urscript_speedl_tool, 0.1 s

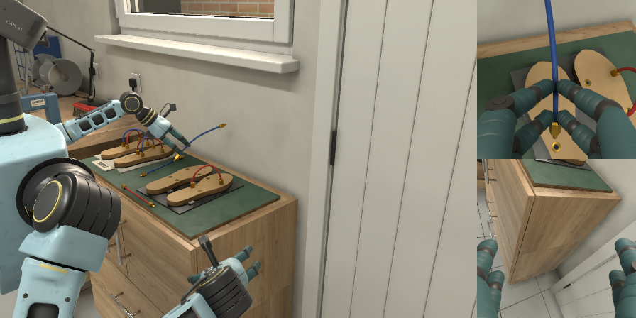R -34 529 693, -4 48 88, 89 -38 25, 112, tips 19 -66 131, 19 66 131, -19 66 131, -19 -66 131. L -192 466 1279, 66 73 17, 39 -14 -91, 1, tips 19 7 133, 19 -10 133, -19 -10 133, -19 8 133. Base. Camera 599, 0 37 93, 100 1 0

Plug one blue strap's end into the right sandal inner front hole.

speedl(in_tool([0.000, 0.000, 0.000, 0.00, 0.00, 0.00]), a=5) # right
rq_move(0) # right
set_thumb([0.000, 0.000, 0.000]) # right
set_index([0.000, 0.000, 0.000]) # right
set_middle([0.000, 0.000, 0.000]) # right
set_ring([0.000, 0.000, 0.000]) # right
speedl(in_tool([0.038, 0.069, 0.032, -0.23, 0.63, 0.23]), a=5) # left
rq_move(255) # left
set_thumb([0.000, 0.000, 0.000]) # left
set_index([0.000, 0.000, 0.000]) # left
set_middle([0.000, 0.000, 0.000]) # left
set_ring([0.000, 0.000, 0.000]) # left
set_base([0.000, 0.000, 0.00])
